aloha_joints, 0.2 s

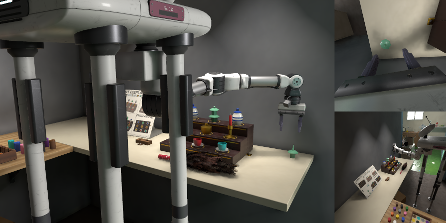R joints 0 96 95 58 82 90 112, 820 -319 139, 0 1 -100, -18 98 1, 65. Torso joints 643. Base. Camera -541 -583 485, 80 57 -20, 58 -82 -2
[0.000, 1.684, 1.652, 1.013, 1.437, 1.569, 1.949, 0.59, 0.643, 0.000, 0.000, 0.000]

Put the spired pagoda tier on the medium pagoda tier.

[0.049, 1.641, 1.675, 0.959, 1.462, 1.526, 1.936, 0.59, 0.643, 0.000, 0.000, 0.000]
